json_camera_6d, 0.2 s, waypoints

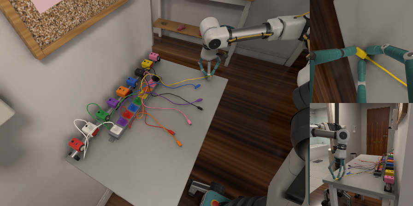R 306 -158 957, 24 54 80, -92 40 1, 20, tips 0 -16 199, 14 8 199, -14 9 199. Base. Camera 681, -4 -62 -79
{"arm": {"position": [0.306, -0.158, 0.957], "rotation": [0.314, 0.740, -0.594, -0.918, 0.397, 0.009], "gripper": 0.020, "thumb": [0.000, -0.016, 0.199], "index": [0.014, 0.008, 0.199], "middle": [-0.014, 0.009, 0.199]}, "base": [0.000, 0.000, 0.000]}

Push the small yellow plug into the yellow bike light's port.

{"arm": {"position": [0.306, -0.157, 0.957], "rotation": [0.314, 0.740, -0.595, -0.915, 0.402, 0.017], "gripper": 0.020, "thumb": [0.000, -0.016, 0.200], "index": [0.015, 0.008, 0.199], "middle": [-0.014, 0.009, 0.199]}, "base": [0.000, 0.000, 0.000]}
